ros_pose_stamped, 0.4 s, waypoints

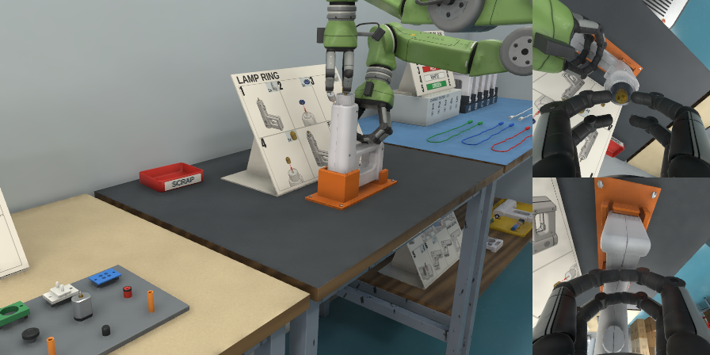R 546 -124 113, 1 42 -91, -100 0 -1, 0, tips 18 -7 129, 18 4 129, -18 5 131, -18 -6 131. L 579 -36 240, 0 0 -100, -43 90 0, 22, tips 18 19 131, 18 -19 131, -18 -19 131, -18 19 131. Base. Camera 143 960 399, 50 -81 -31, -85 -53 1
right_pose: {position: {x: 0.5458, y: -0.1240, z: 0.1126}, orientation: {x: -0.692, y: 0.690, z: 0.149, w: 0.154}}
right_gripper: {position: 0.0000}
right_thumb: {thumb_x: 0.0184, thumb_y: -0.0071, thumb_z: 0.1291}
right_index: {index_x: 0.0184, index_y: 0.0037, index_z: 0.1290}
right_middle: {middle_x: -0.0184, middle_y: 0.0050, middle_z: 0.1312}
right_ring: {ring_x: -0.0184, ring_y: -0.0056, ring_z: 0.1307}
left_pose: {position: {x: 0.5785, y: -0.0358, z: 0.2397}, orientation: {x: 0.222, y: -0.975, z: -0.002, w: 0.001}}
left_gripper: {position: 0.0220}
left_thumb: {thumb_x: 0.0180, thumb_y: 0.0189, thumb_z: 0.1308}
left_index: {index_x: 0.0184, index_y: -0.0191, index_z: 0.1310}
left_middle: {middle_x: -0.0184, middle_y: -0.0188, middle_z: 0.1307}
left_ring: {ring_x: -0.0184, ring_y: 0.0189, ring_z: 0.1307}
base: {forward: 0.0000, left: 0.0000, turn_left: 0.000}

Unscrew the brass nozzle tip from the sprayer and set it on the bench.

right_pose: {position: {x: 0.5447, y: -0.1241, z: 0.1097}, orientation: {x: -0.691, y: 0.689, z: 0.151, w: 0.154}}
right_gripper: {position: 0.0003}
right_thumb: {thumb_x: 0.0184, thumb_y: -0.0018, thumb_z: 0.1263}
right_index: {index_x: 0.0184, index_y: -0.0053, index_z: 0.1244}
right_middle: {middle_x: -0.0184, middle_y: -0.0068, middle_z: 0.1238}
right_ring: {ring_x: -0.0184, ring_y: 0.0054, ring_z: 0.1235}
left_pose: {position: {x: 0.5784, y: -0.0522, z: 0.2400}, orientation: {x: -0.243, y: -0.970, z: 0.000, w: 0.002}}
left_gripper: {position: 0.0218}
left_thumb: {thumb_x: 0.0180, thumb_y: 0.0188, thumb_z: 0.1308}
left_index: {index_x: 0.0184, index_y: -0.0190, index_z: 0.1312}
left_middle: {middle_x: -0.0184, middle_y: -0.0188, middle_z: 0.1309}
left_ring: {ring_x: -0.0184, ring_y: 0.0186, ring_z: 0.1310}
base: {forward: -0.0001, left: -0.0001, turn_left: 0.000}
